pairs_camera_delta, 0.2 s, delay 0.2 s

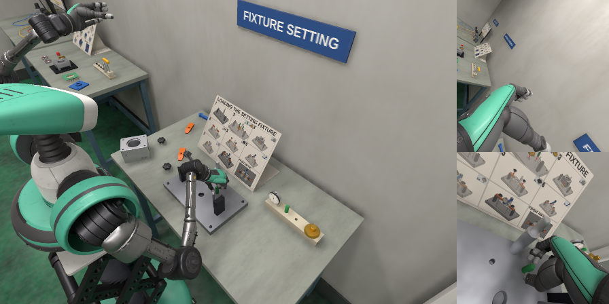R -50 154 1154, 0 72 69, 88 -33 34, 23, tips 15 27 125, 24 65 125, 7 65 125, -10 40 66, -22 40 59. L -424 -491 919, 87 -25 41, 47 63 -62, 96, tips 15 12 123, 21 -106 124, 4 -106 125, -13 -107 122, -28 -104 102. Base. Camera 963, 0 -73 -68

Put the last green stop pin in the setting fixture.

R: position x=+35 y=-24 z=-39 rotation rx=+0.1 ry=+1.4 rz=+1.3 grip=+1 thumb thumb_x=+0 thumb_y=+0 thumb_z=+0 index index_x=+0 index_y=+1 index_z=+0 middle middle_x=+0 middle_y=+0 middle_z=+0 ring ring_x=+0 ring_y=+0 ring_z=+0 little little_x=+1 little_y=-1 little_z=+1 | L: position x=+0 y=+0 z=+0 | base forward=+0 left=+0 turn_left=+0.0
